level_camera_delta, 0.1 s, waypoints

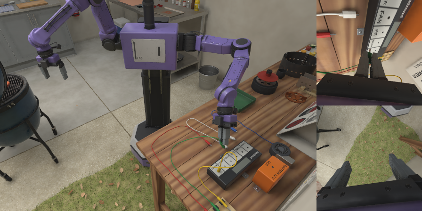R -566 547 892, 0 100 0, 99 0 -12, 94. L 266 692 545, -4 80 -60, 54 -48 -69, 11. Base. Camera 1644, -2 65 76, 100 3 0

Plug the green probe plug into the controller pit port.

R499500499 L527496490506472538489 B501500500
